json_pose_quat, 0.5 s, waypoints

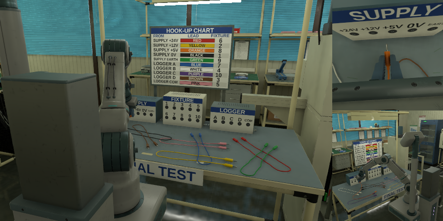R 712 236 62, 49 0 -87, -2 -100 -1, 10. Base. Camera -499 -311 466, 93 26 -28, 27 -96 0
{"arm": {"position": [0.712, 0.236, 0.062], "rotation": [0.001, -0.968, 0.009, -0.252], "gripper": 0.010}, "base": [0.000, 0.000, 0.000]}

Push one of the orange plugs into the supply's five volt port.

{"arm": {"position": [0.712, 0.235, 0.061], "rotation": [0.001, -0.968, 0.008, -0.251], "gripper": 0.000}}
